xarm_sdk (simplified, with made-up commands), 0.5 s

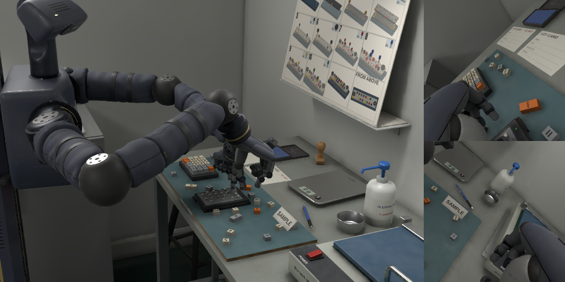R 506 -344 222, -9 -1 -100, 97 21 -9, 12, tips 15 28 124, 15 66 126, 6 43 74, -10 40 66, -21 39 60. L 559 14 61, 0 14 -99, -3 -99 -14, 14, tips 15 -26 124, 15 -67 125, 6 -44 74, -10 -40 66, -21 -39 59. Base. Camera 143 -1485 793, 21 91 -36, 97 -23 1
right.set_servo_cartesian([506.2, -344.1, 222.4, -174.9, -0.3, 102.3])
right.set_gripper_position(102)
right.move_thumb(15.4, 28.0, 124.4)
right.move_index(14.8, 65.7, 125.6)
right.move_middle(6.2, 43.4, 74.3)
right.move_ring(-9.7, 40.4, 66.4)
right.move_little(-20.9, 39.4, 59.9)
left.set_servo_cartesian([558.7, 14.2, 61.2, -172.0, 0.3, -1.5])
left.set_gripper_position(124)
left.move_thumb(15.0, -26.3, 124.4)
left.move_index(15.2, -66.9, 125.5)
left.move_middle(6.3, -43.7, 73.9)
left.move_ring(-9.5, -40.1, 65.6)
left.move_little(-21.0, -38.8, 59.5)
base.move(0.0, 0.0, 0.0)

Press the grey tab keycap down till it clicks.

right.set_servo_cartesian([506.1, -344.0, 222.5, -174.9, -0.3, 102.3])
right.set_gripper_position(96)
right.move_thumb(15.3, 28.3, 124.5)
right.move_index(14.5, 65.5, 125.5)
right.move_middle(6.1, 43.5, 74.6)
right.move_ring(-9.8, 40.4, 66.6)
right.move_little(-20.7, 39.4, 60.0)
left.set_servo_cartesian([555.7, 12.8, 39.7, -172.0, 0.3, -1.5])
left.move_thumb(14.8, -26.4, 124.4)
left.move_index(14.7, -67.0, 125.5)
left.move_middle(6.1, -43.3, 73.2)
left.move_ring(-9.6, -40.2, 65.2)
left.move_little(-21.6, -38.9, 59.0)
